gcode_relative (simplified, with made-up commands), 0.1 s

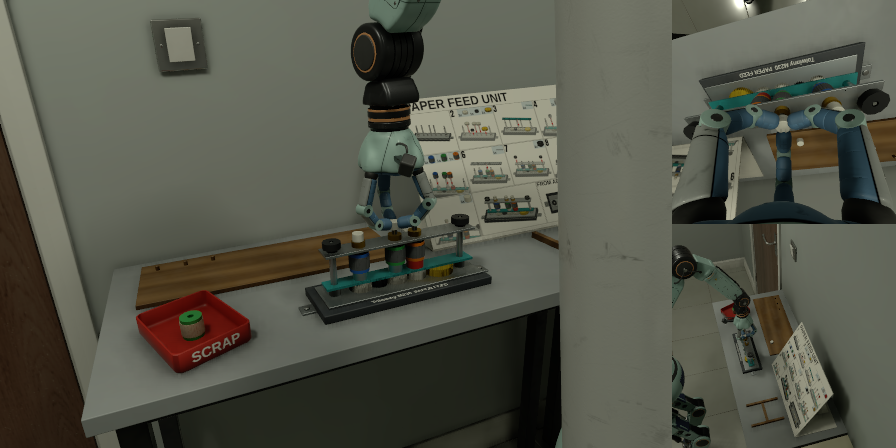R 402 67 107, 0 -1 -100, 68 73 -1, 12, tips 0 -15 132, 12 6 132, -12 7 131. Base. Camera -199 371 357, 89 -31 -34, -36 -93 -7

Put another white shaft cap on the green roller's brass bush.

G91 G1 X-0.4 Y-0.8 Z0.8 A0.0 B0.0 C0.0 S0.0
